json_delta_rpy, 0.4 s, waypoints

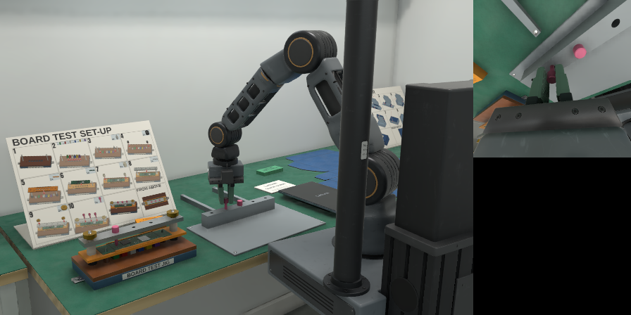R 446 166 876, 1 0 -100, -35 -94 0, 14. Base. Camera -693 756 1322, 85 -47 -25, -48 -88 -1

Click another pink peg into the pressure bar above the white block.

{"arm": {"position": {"x": -8.4, "y": 21.1, "z": 48.8}, "rotation": {"roll": -0.2, "pitch": 0.5, "yaw": 1.5}, "grip": 0.07}, "base": {"forward": 0.1, "left": 0.0, "turn_left": 0.0}}
